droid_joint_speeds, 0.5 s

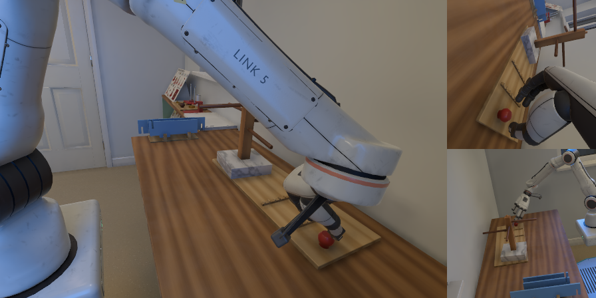R joints 36 19 108 -99 -69 33, 627 -192 83, 59 -11 -80, 18 98 0, 48, tips 21 32 177, 34 101 178, 9 101 178, -14 57 94, -30 56 84. Torso joints 373. Base. Camera 230 -439 404, 44 81 -38, 89 -45 6

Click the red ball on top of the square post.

[-0.02, 0.15, -0.03, 0.06, 0.09, -0.16, 0.65, 0.000, 0.000, 0.000, 0.000, 0.000, 0.000, 0.000, 0.000, 0.000, 0.000, 0.000, 0.000, 0.000, 0.000, 0.000, 0.000, 0.000, 0.000, 0.000]
